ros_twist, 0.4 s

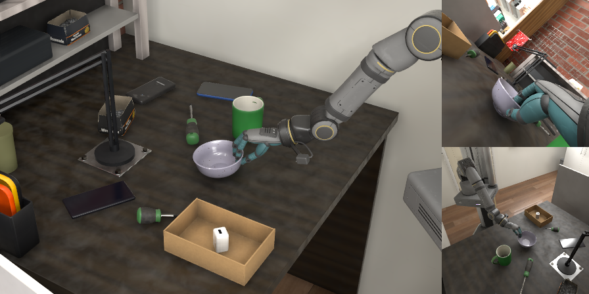R 410 481 44, 18 45 -88, 34 81 48, 0, tips 13 34 104, 18 44 105, 5 46 105. Camera -823 847 963, 80 -21 -57, -24 -97 1

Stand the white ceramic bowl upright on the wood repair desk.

twist: {linear: {x: -0.120, y: -0.083, z: 0.078}, angular: {x: 0.16, y: -0.08, z: 0.11}}
gripper: {position: 0.000}
thumb: {thumb_x: 0.000, thumb_y: 0.000, thumb_z: 0.000}
index: {index_x: 0.000, index_y: 0.000, index_z: 0.000}
middle: {middle_x: 0.000, middle_y: 0.000, middle_z: 0.000}
